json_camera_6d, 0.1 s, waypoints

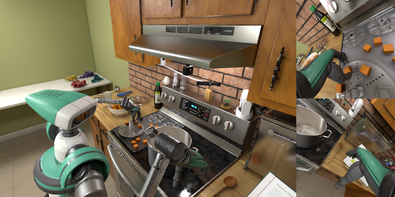R 138 269 597, 3 91 42, 82 -26 51, 96, tips 15 -12 123, 21 106 124, 4 106 125, -13 107 122, -28 104 102. L -92 170 1343, 3 91 42, -50 38 -78, 33, tips 16 -23 124, 23 -70 125, 6 -70 125, -10 -42 58, -22 -41 52. Base. Camera 784, -3 -91 -42
{"right": {"position": [0.138, 0.269, 0.597], "rotation": [-0.573, -0.329, 0.751, 0.819, -0.263, 0.509], "gripper": 0.096, "thumb": [0.015, -0.012, 0.123], "index": [0.021, 0.106, 0.124], "middle": [0.004, 0.106, 0.125], "ring": [-0.013, 0.107, 0.122], "little": [-0.028, 0.104, 0.102]}, "left": {"position": [-0.092, 0.170, 1.343], "rotation": [0.866, 0.186, -0.465, -0.500, 0.375, -0.780], "gripper": 0.033, "thumb": [0.016, -0.023, 0.124], "index": [0.023, -0.070, 0.125], "middle": [0.006, -0.070, 0.125], "ring": [-0.010, -0.042, 0.058], "little": [-0.022, -0.041, 0.052]}, "base": [0.000, 0.000, 0.000]}

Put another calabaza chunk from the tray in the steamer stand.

{"right": {"position": [0.139, 0.269, 0.597], "rotation": [-0.573, -0.329, 0.751, 0.819, -0.263, 0.510], "gripper": 0.096, "thumb": [0.015, -0.012, 0.123], "index": [0.021, 0.106, 0.124], "middle": [0.004, 0.106, 0.125], "ring": [-0.013, 0.107, 0.122], "little": [-0.028, 0.104, 0.102]}, "left": {"position": [-0.022, 0.173, 1.333], "rotation": [0.597, 0.322, -0.735, -0.801, 0.273, -0.532], "gripper": 0.036, "thumb": [0.016, -0.022, 0.124], "index": [0.023, -0.072, 0.125], "middle": [0.006, -0.072, 0.125], "ring": [-0.010, -0.041, 0.064], "little": [-0.022, -0.040, 0.057]}, "base": [0.000, -0.001, 0.000]}
